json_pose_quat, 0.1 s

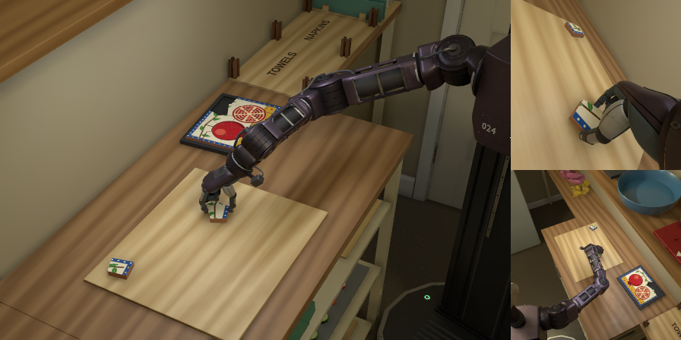R 591 -432 27, -1 0 -100, 73 -68 0, 30, tips 13 9 104, 13 65 105, 6 37 58, -8 34 52, -18 33 47. Base. Camera 1482 538 1138, -58 -55 -60, -69 72 1
{"arm": {"position": [0.591, -0.432, 0.027], "rotation": [0.000, -0.917, -0.400, 0.003], "gripper": 0.030, "thumb": [0.013, 0.009, 0.104], "index": [0.013, 0.065, 0.105], "middle": [0.006, 0.037, 0.058], "ring": [-0.008, 0.034, 0.052], "little": [-0.018, 0.033, 0.047]}, "base": [0.000, 0.000, 0.000]}

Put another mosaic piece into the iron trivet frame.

{"arm": {"position": [0.591, -0.433, 0.042], "gripper": 0.015, "thumb": [0.013, 0.023, 0.104], "index": [0.014, 0.052, 0.103], "middle": [0.006, 0.037, 0.055], "ring": [-0.008, 0.034, 0.051], "little": [-0.018, 0.033, 0.046]}}
